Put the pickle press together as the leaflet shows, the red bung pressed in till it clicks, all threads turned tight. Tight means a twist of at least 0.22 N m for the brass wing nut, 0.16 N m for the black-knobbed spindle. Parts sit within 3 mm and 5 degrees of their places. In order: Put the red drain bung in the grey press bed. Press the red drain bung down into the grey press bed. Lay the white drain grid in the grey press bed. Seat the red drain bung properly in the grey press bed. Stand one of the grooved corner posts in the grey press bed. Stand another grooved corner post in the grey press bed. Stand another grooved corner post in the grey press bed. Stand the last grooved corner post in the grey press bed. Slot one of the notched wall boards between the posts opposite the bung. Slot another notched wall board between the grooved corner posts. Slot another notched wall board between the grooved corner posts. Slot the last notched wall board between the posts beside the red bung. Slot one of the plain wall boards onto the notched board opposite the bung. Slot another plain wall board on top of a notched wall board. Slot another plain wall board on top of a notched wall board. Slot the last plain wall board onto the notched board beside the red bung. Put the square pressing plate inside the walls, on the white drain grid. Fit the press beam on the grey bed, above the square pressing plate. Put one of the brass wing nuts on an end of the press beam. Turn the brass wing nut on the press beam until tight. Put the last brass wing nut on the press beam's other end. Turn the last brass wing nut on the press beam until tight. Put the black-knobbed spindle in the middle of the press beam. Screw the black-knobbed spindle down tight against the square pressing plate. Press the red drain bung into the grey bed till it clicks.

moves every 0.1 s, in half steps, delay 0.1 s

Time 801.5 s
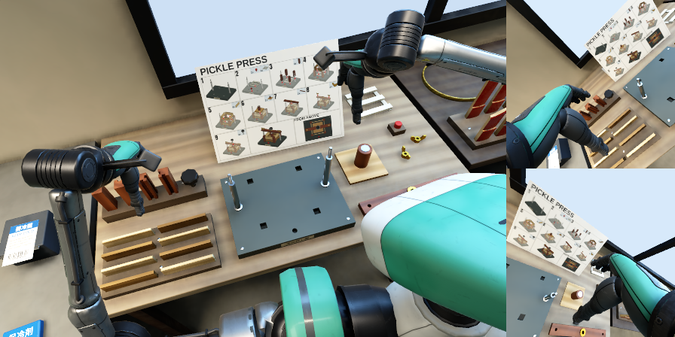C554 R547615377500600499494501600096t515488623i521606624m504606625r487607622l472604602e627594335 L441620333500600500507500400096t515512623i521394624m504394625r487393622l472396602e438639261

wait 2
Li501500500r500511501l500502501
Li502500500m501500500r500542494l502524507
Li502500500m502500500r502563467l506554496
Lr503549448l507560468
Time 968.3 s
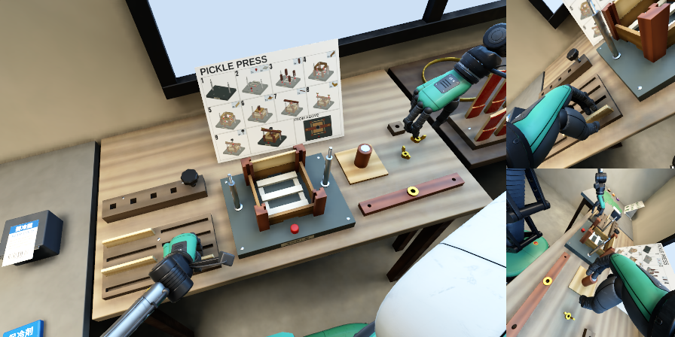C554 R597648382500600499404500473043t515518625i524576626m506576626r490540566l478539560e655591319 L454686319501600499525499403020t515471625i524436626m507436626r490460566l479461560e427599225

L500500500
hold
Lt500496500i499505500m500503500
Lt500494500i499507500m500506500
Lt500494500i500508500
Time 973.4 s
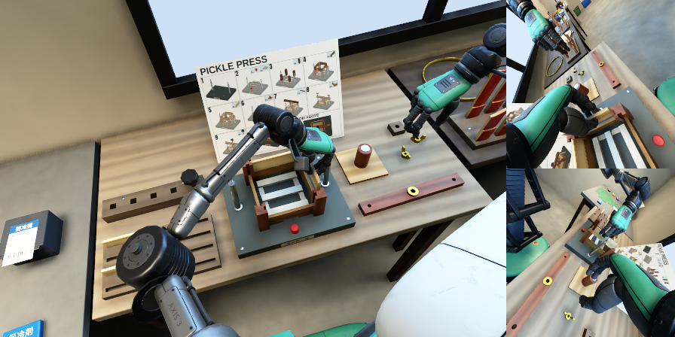C554 R598648382500600499404500473043t515518625i524576626m506576626r490540566l478539560e655591319 L530658363495600500405495470004t515464625i524445626m506444625r490457556l478459551e456618294

L500500500
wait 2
L500516500
L500534500
L500544500
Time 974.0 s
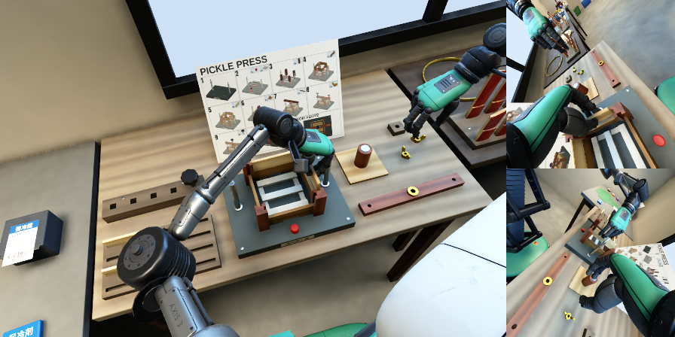C554 R598648382500600500404500473043t515518625i524576626m506576626r490540566l478539560e655591319 L530660363495600500405495470004t515464625i524445626m506444625r490457556l478459551e456619293

L500540500
L499530498
L499520498
hold
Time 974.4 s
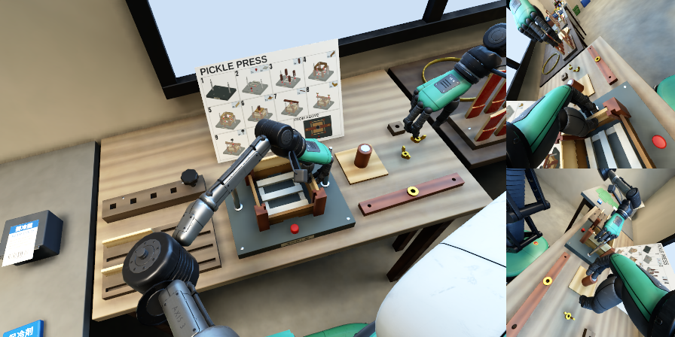C554 R598648382500600499404500473043t515518625i524576626m506576626r490540566l478539560e655591319 L530668363495600500405495470004t515464625i524445626m506444625r490457556l478459551e457623292

L500502500
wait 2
Lt501495499i499503499m500502499
L500498500t499500500i500501500m500501500
Lt500501500i500499500m500499500
L500494500t500501500i500498500m500498500
L500480500t500502500i500497500m500497500
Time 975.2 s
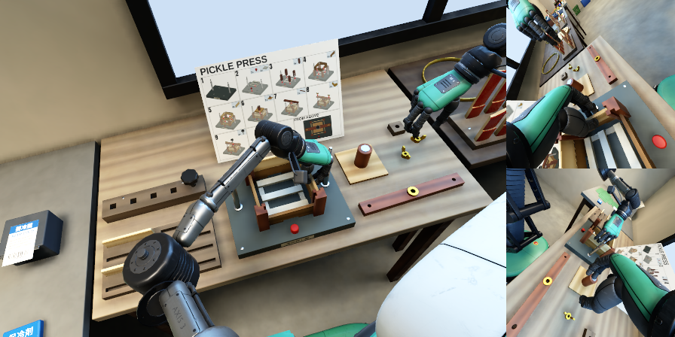C554 R598648382500600499404500473043t515518625i524576626m506576626r490540566l478539560e655591319 L530668363495600500405495470006t514465625i524445626m506443625r490457556l478459551e457623292

L496464498500498500500t500502500i500497500m500497500
L479450485500490500500t501505500i500492500m500494500r500501504l500501502e471474487
L455446469499482498500m500496500l501502505
L423462447499470498500i499496499m500497500r500502507l500501504
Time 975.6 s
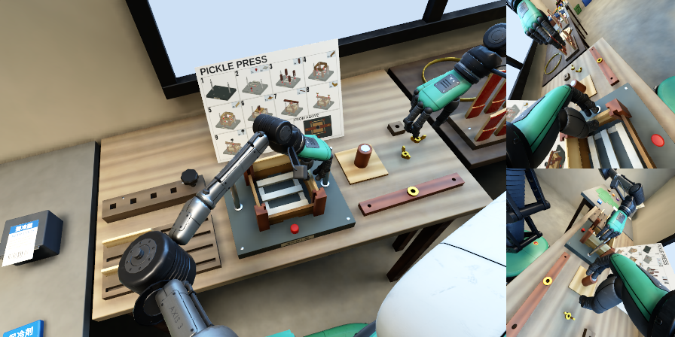C554 R598649382500600499404500473043t515518625i524576626m506576626r490540566l478539560e655591319 L528662362495600500406495468013t514468625i524440626m506439625r490458557l478459552e454620292

L398484434499460498500t500501499
L384498430499454498500r500499503l500500502
L379502436499454498500r500500502
L374506448500452500500r500500502l501500502
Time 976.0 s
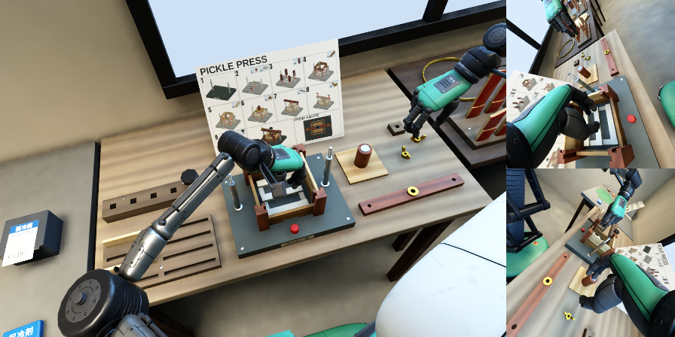C554 R597648382500600499404500473043t515518625i524576626m506576626r490540566l478539560e655591319 L509657350496600499417496444019t515471624i523436625m506436625r490459563l478460556e438617273

L373508458500452500500e454460383
L370510468500452500500r500501501l501500501e467456393
L367514474499452498500r500501501l500500501e478456408
L365518482499452498500
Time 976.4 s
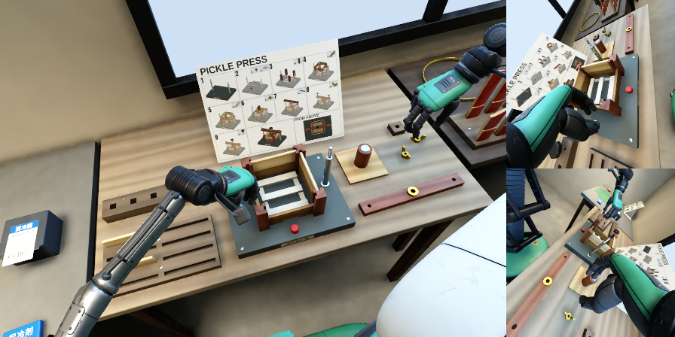C554 R598648382500600500404499473043t515518625i524576626m506576626r490540566l478539560e655590319 L483659341498600498441497419020t515471624i523436625m506436625r490459565l479460558e428609249

L364516490500454500500l500501501
L365516494501454502500
L365518499501454502500
L366520500503454501500
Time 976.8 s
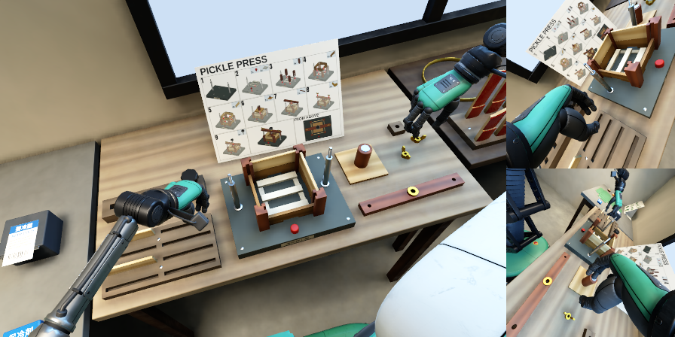C554 R598648382500600500404500473043t515518625i524576626m506576626r490540566l478539560e655591319 L455663338499600498471498404020t515471624i523436625m506436625r490460566l478461559e426603235

L366520500502454499500
L367522502502454499500
L373524503501456502500
L398540502501464502500
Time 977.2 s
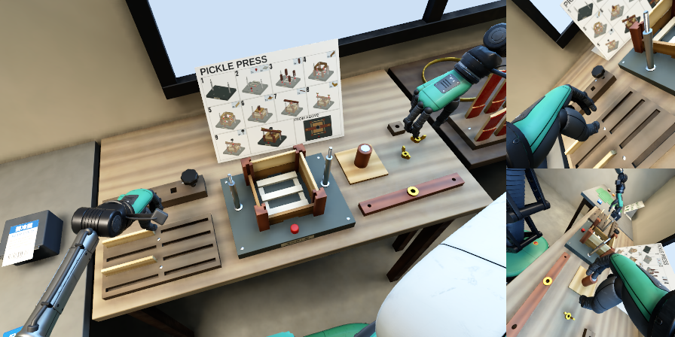C554 R598648382500600500404500473043t515518625i524576626m506576626r490540566l478539560e655591319 L427667339501600499504499400020t515471624i523436625m506436625r490460566l478461559e426601232

L429554499501474502500
L464556499501486502500
L487542501
L500524500
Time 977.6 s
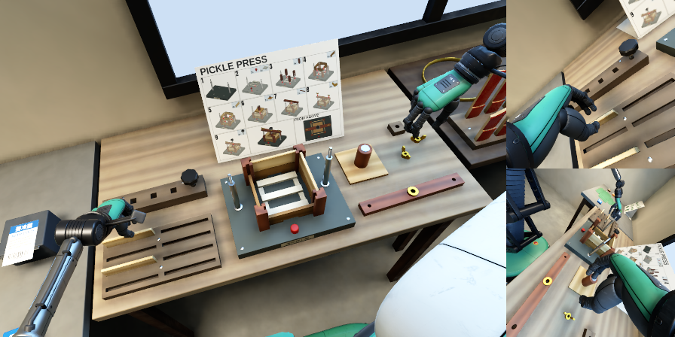C554 R597648382500600500404500473043t515518625i524576626m506576626r490540566l478539560e655591319 L411677339501600499524499403020t515471624i523436625m506436625r490460566l478461559e426604234

L503508501
hold
hold
hold
L503514501
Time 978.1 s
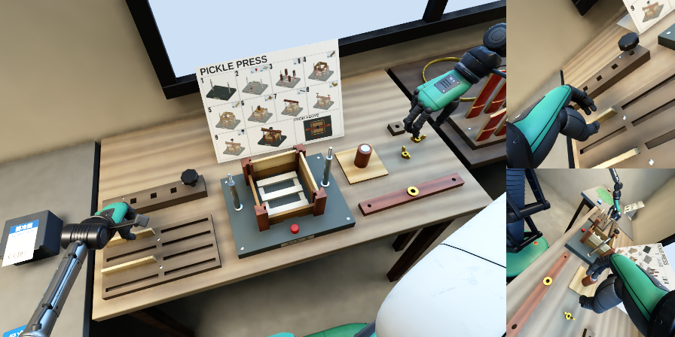C554 R598648382500600500404500473043t515518625i524576626m506576626r490540566l478539560e655591319 L411680339501600500524499403020t515471624i523436625m506436625r490460566l478461559e426605235

L503530501
L502534499
L500526500
L500514500
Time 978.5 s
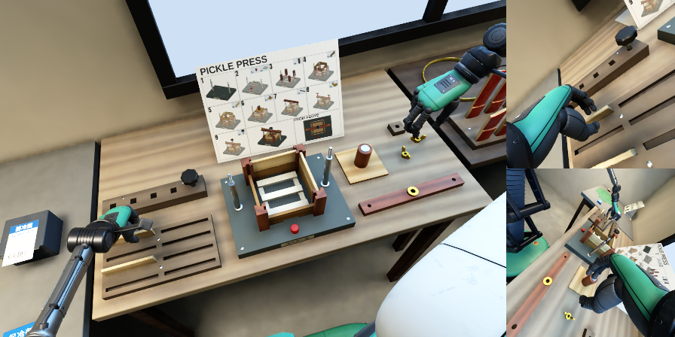C554 R598648382500600499404500473043t515518625i524576626m506576626r490540566l478539560e655591319 L411685339501600499524499403020t515471624i523436625m506436625r490460566l478461559e426607236

L500506500
hold
hold
Lt500496500i500504500m500505500
hold
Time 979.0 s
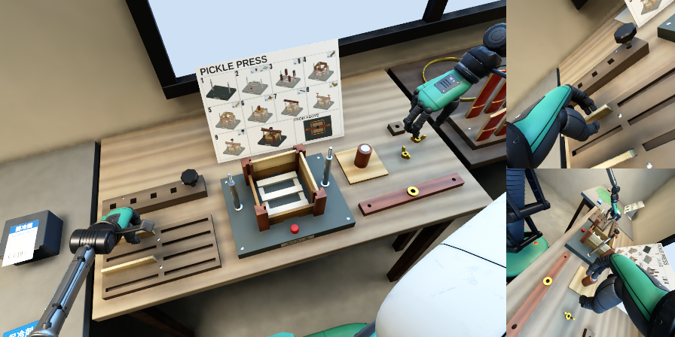C554 R598648382500600500404500473043t515518625i524576626m506576626r490540566l478539560e655591319 L411686339501600500524499403019t515471624i523436625m506436625r490460566l478461559e427608237

Li500504500m500505500
Lt500497500i500504500m500505500
Lt500497500i500504500m500505500
Lt500497500i500505500m500505500
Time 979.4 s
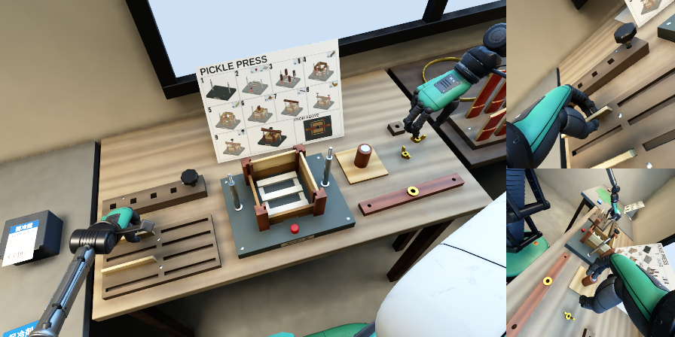C554 R598648382500600500404500473043t515518625i524576626m506576626r490540566l478539560e655591319 L411686339501600500524499403008t515466624i523442625m506443625r490460566l478461559e427608237

Lt500501500i500505500m500501500
Li500505500m500500499
Lt500496499i500501499m500503498
Lt501491498i499503498m500505498r500499498l501499498
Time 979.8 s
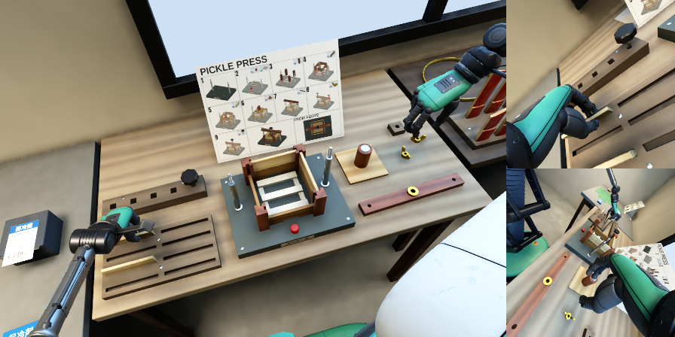C554 R598648382500600499404500473043t515518625i524576626m506576626r490540566l478539560e655591319 L411686339501600500524500403007t515467624i524446626m506444625r490460566l478461559e427608237

Lt501489497i499504498m499506498r500500497
Li499505498r500500497l501499497
L502488499r500500497
L502468499r500500497l500500498
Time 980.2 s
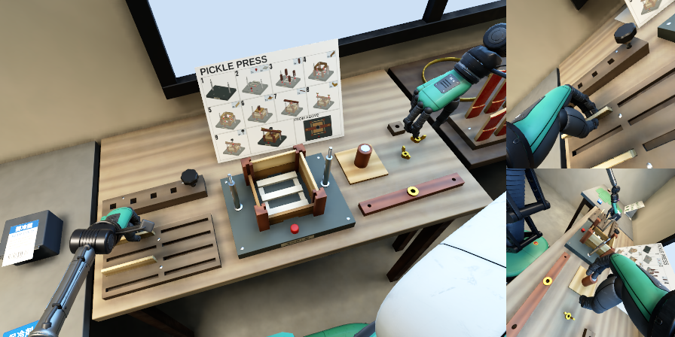C554 R598648382500600499404500473043t515518625i524576626m506576626r490540566l478539560e655591319 L411686339501600500524499403004t515465624i524445625m506445625r490460563l479460557e427608237

L515442502500508500500r500500497l500500498
L540424508500524500500
L572418514500540500500r500499497l500499498
L601422520500554500500
